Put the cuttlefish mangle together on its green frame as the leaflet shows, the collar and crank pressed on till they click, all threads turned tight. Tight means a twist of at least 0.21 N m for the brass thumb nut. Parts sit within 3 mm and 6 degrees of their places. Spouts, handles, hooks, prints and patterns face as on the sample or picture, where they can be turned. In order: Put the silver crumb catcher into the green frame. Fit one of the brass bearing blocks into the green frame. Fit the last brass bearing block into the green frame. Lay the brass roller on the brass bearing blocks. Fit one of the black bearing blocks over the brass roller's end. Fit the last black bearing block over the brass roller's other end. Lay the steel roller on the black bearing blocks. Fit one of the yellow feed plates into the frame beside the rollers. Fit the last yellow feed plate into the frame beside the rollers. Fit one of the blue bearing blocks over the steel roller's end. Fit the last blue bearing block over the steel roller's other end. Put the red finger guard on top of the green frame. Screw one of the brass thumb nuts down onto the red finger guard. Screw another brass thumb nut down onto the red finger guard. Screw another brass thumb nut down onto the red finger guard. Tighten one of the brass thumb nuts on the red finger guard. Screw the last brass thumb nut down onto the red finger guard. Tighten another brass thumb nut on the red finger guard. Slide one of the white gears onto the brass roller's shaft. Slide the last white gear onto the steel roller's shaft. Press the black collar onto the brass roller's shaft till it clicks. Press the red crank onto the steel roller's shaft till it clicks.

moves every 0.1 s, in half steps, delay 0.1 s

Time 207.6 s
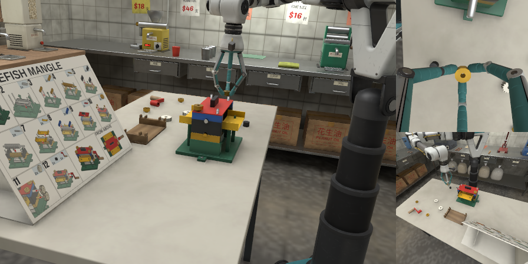C520 R528572552500600501409500541021t500485699i515509699m484510699e569487628

R495438408499364499500
R496452404500364500500
R496468398500364500500
R496484398500372500500
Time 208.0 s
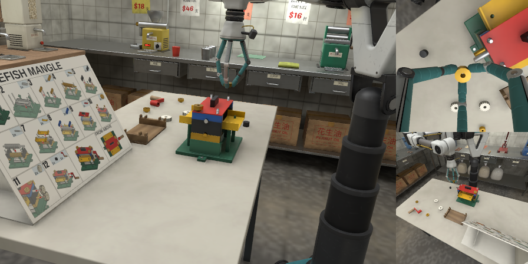C520 R526563535500600501409500458021t500485699i515509699m484510699e552484618

R496494407499384499500
R499508434499418499500
R501514463500454500500
R504512484499482501500
